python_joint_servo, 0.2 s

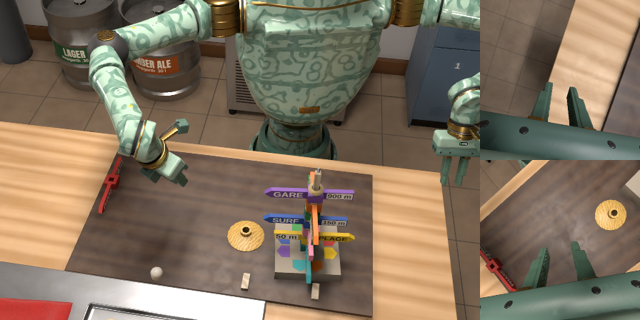R joints 109 64 -100 85 -107 122 22, 467 -376 970, -29 27 -92, 67 75 1, 34. L joints 108 65 -107 122 94 -80 76, 492 280 916, 34 -5 -94, -14 -99 0, 24. Torso joints 271. Base. Camera 1270 -294 1890, -67 6 -74, 9 100 -1
right.servo_j([1.898, 1.112, -1.738, 1.486, -1.866, 2.122, 0.386])
right.gripper.move(0.034)
left.servo_j([1.888, 1.132, -1.864, 2.136, 1.635, -1.390, 1.331])
left.gripper.move(0.024)
torso.move(0.271)
base.move(0.000, 0.000, 0.000)

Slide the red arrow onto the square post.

right.servo_j([1.892, 1.241, -1.781, 1.588, -1.968, 2.055, 0.259])
left.servo_j([1.888, 1.131, -1.864, 2.136, 1.635, -1.391, 1.333])
